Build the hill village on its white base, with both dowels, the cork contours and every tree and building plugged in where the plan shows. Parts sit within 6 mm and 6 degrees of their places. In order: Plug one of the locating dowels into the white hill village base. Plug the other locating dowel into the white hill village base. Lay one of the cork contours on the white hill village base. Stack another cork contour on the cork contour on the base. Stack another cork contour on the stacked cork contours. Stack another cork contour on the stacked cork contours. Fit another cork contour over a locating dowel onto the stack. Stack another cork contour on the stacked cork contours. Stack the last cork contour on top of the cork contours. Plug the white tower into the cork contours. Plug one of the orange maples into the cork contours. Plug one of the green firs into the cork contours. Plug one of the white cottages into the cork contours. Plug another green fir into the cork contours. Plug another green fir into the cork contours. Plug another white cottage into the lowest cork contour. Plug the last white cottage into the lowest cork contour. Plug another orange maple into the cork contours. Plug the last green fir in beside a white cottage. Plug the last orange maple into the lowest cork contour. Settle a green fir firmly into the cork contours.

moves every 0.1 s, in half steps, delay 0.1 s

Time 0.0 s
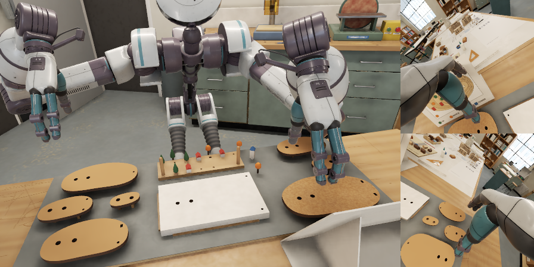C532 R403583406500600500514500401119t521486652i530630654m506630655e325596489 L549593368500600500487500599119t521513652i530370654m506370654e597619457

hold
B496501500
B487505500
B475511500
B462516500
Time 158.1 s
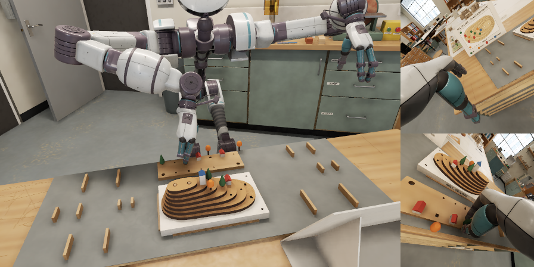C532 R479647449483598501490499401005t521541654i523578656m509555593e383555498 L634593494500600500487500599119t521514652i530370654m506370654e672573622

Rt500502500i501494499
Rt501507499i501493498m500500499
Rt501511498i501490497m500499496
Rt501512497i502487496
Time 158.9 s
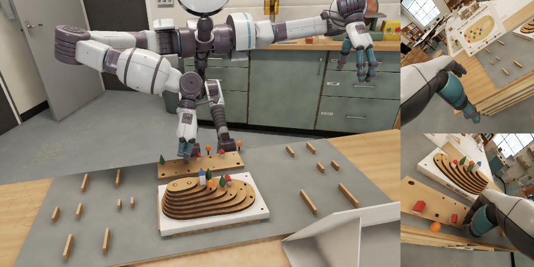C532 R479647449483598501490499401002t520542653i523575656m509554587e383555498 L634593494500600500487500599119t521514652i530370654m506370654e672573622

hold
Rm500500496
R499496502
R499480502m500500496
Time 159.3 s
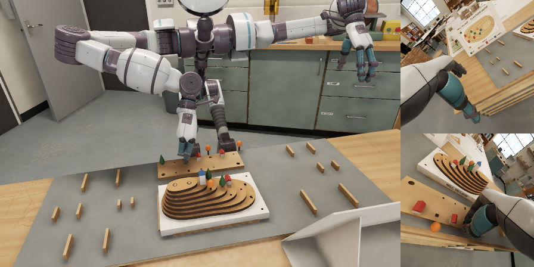C532 R479647449483598501490499401002t521543653i523575656m509554582e383555498 L634593494500600500487500599119t521514652i530370654m506370654e672573622

R506456492500502500500e504472505
R515438479500504500500t501507498i501490497m500501498e516462501
R528434459500506500500t501505499i501493498m500501500
R540442438502508501500m500501502
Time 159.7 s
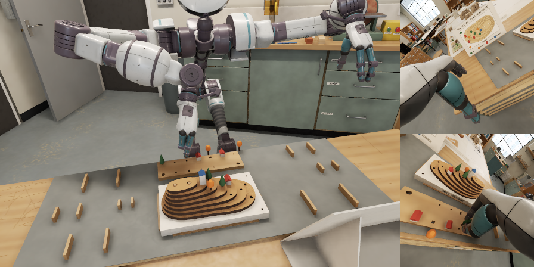C532 R481637446483599502488500401003t521542653i524575656m509555579e384550499 L634593494500600500487500599119t521514652i530370654m506370654e672573622

R547448423500510500500m500500503
R551456418499510502500t501507498m500500503
R552460417497510501500t501508498e575480471
R555464416497510501500t501509498i501492498
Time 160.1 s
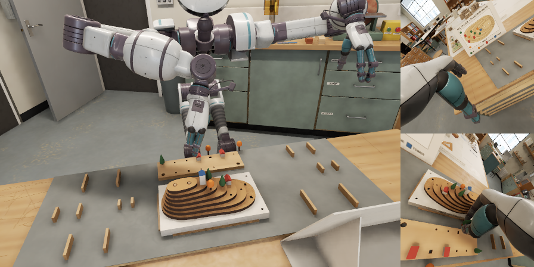C532 R490627430482598504481500402004t521541654i524574656m509555582e395546493 L634593494500600500487500599119t521514652i530370654m506370654e672573622

R555468416497510501500t501509498i501491498m500500499
R553476415497512501500t502510497i502490497m500500498
R554480411497512501500t502511497i502489497m500500497
R555486412497512501500t502512497i502488497
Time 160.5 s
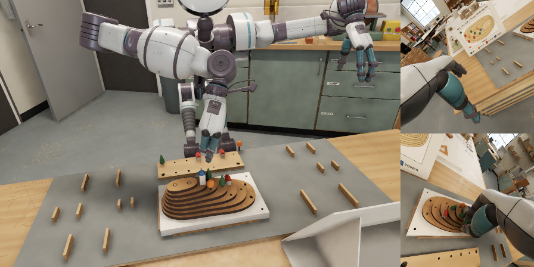C532 R501621412482598505473500404003t521541653i524574656m509555581e412544487 L634593494500600500487500599119t521514652i530370654m506370654e672573622

R556498415496510499500t501511497
R551516418496510499500m500501499
R537536438496508499500e572528483
R520554467
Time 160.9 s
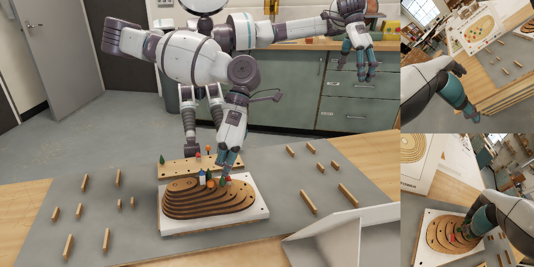C532 R512622395483598506465500406003t521542653i524574656m509556579e432549481 L635593494500600500487500599119t521514652i530370654m506370654e672573622

R504556491
R497548501
R497528501t502508498i501491497
R499512502t502505499i501494498m500499501
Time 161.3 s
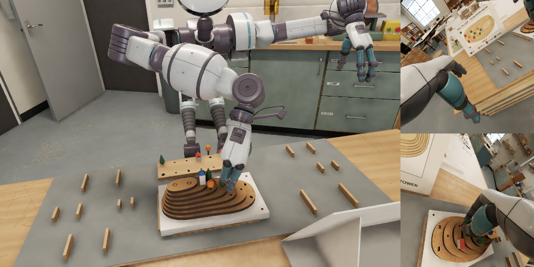C532 R513632393483598505464499407003t521542653i524574656m509556579e437554479 L634593494500600500487500599119t521514652i530370654m506370654e672573622

R500504500m500499503
Rt501507498
Rm500499503
R501502503497500501500
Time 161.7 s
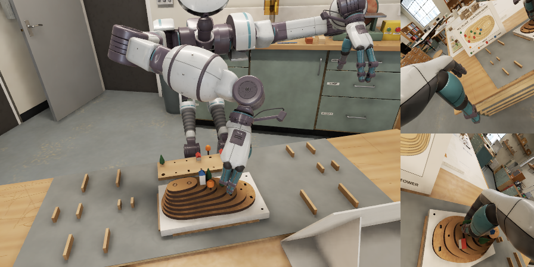C532 R513633393483598505464498407003t522541654i524574656m509555582e437555479 L635593494500600500487500599119t521514652i530370654m506370654e672573622

R502506504493500503500
R502508504493500503500
R502508501
R500510500
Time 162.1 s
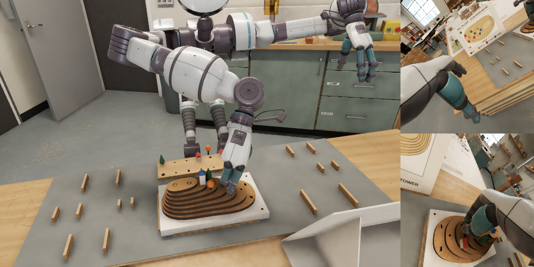C532 R514634393482598501464494407003t522541653i524575656m509554583e437555479 L635593494500600500487500599119t521514652i530370654m506370654e672573622

R498510499
R500508500
hold
Rm500500501
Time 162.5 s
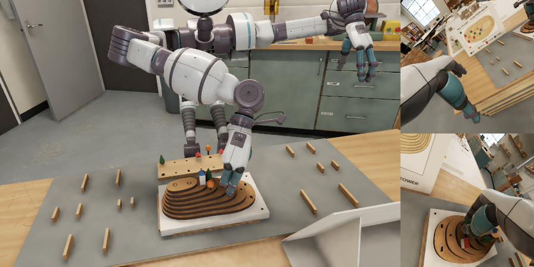C532 R514635393482598501464494407003t522542653i524575656m509554583e437555479 L634593494500600500487500599119t521514652i530370654m506370654e672573622

Rt501508498i501492497m500501500
Rt501507499i501492498
R500498500t501508498i501491498m500500499
R500490500t501506499i500493499
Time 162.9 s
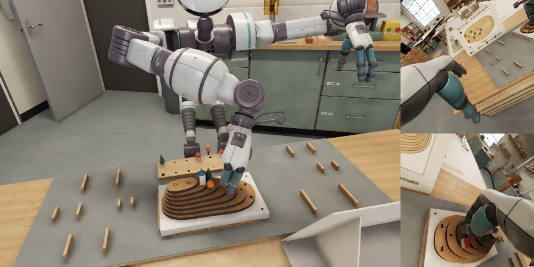C532 R514635393482598501464494407003t522541654i524575656m509555583e437555479 L634593494500600500487500599119t521514652i530370654m506370654e672573622

R500484500
R500482500i501493498m500500501
R500488500t501507498
Ri501494498
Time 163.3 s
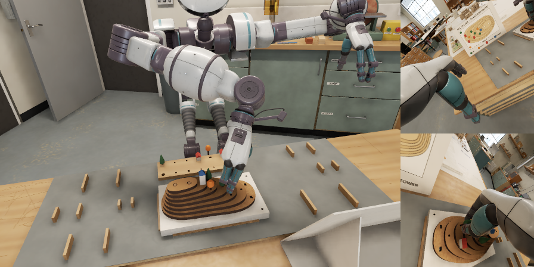C532 R514632393482598501464494407003t522541654i524574656m509555583e437554479 L634593494500600500487500599119t521514652i530370654m506370654e672573622

hold
hold
R500504500497500508500
R501510498494500513500
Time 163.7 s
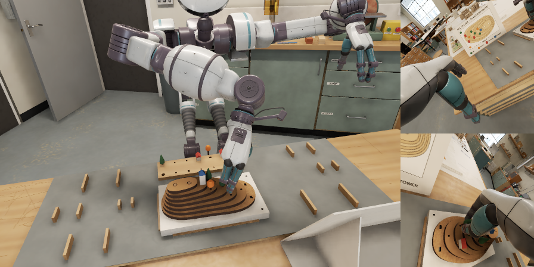C532 R514632393481598501464494407003t522541654i524575656m509555583e437554479 L634593494500600500487500599119t521514652i530370654m506370654e672573622

R503514499
R503514499498498503500
R498512499
R499512502499500502500
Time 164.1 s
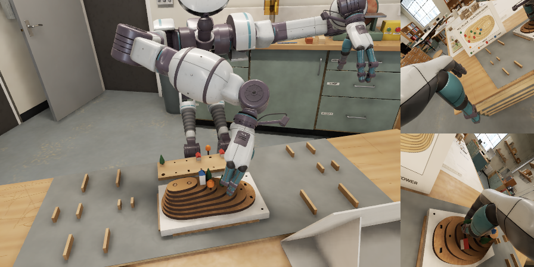C532 R514635393476597498466490407003t522541654i524575656m509555583e440554479 L635593494500600500487500599119t521514652i530370654m506370654e672573622

R500508500
hold
hold
hold
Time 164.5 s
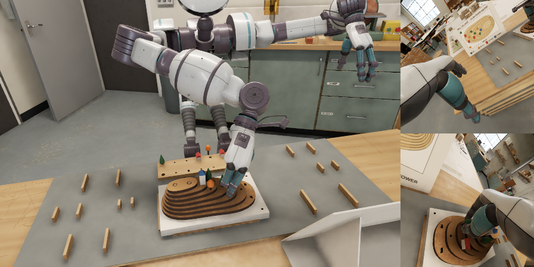C532 R514636393475597498465489407003t522542654i524575656m509555583e440555479 L635593494500600500487500599119t521514652i530370654m506370654e672573622

R499494502t501508498i501492498
R500486500t501507498i501493498m500500499
R500482500t501506498
R500484500
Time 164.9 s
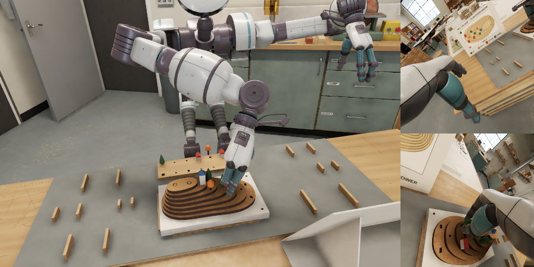C532 R514634393475597498465489407003t522542653i524575656m509555583e440554479 L634593494500600500487500599119t521514652i530370654m506370654e672573622

Rm500500501
hold
hold
R500504500502500501500
R500510500503500502500
